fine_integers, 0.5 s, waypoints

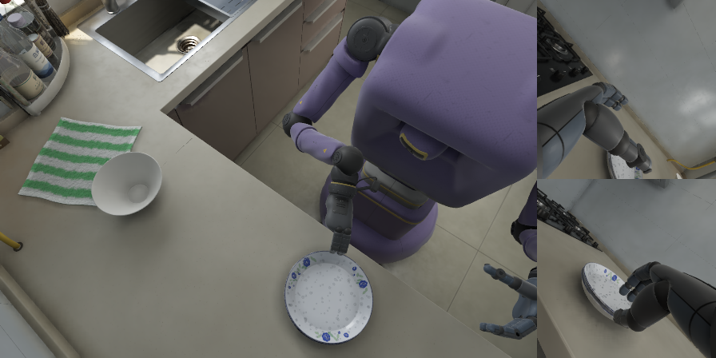R 544 -37 76, 46 21 -86, 78 36 51, 24, tips 16 21 106, 26 61 106, 7 61 106. L 504 240 217, 43 -90 6, -90 -42 9, 83, tips 17 11 104, 26 -92 107, 7 -92 107. Camera 791 -25 846, -33 -29 -90, -62 79 -3
54419,-3701,7621,15049,23385,6382,2421,1613,2108,10557,2632,6090,10642,718,6090,10642,50431,23993,21661,14992,-8546,14971,8260,1674,1078,10424,2632,-9175,10657,718,-9175,10657

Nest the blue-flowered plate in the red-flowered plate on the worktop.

51110,-5245,16490,15542,24043,5379,2623,1712,1983,10560,2632,6049,10661,718,6100,10637,50445,24000,21656,14992,-8553,14979,8260,1674,1077,10424,2632,-9175,10657,718,-9175,10657
